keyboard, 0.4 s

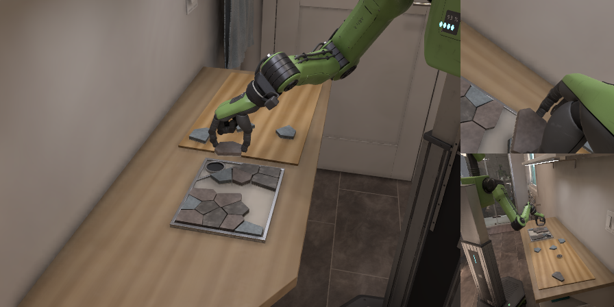R 2 609 1018, -3 100 1, -97 -3 24, 36, tips 15 11 125, 16 81 125, 7 45 63, -10 43 56. Base. Camera 732, 0 53 85, 100 -1 0

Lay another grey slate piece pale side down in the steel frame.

> d1 r6 s14 k1 l1 x15
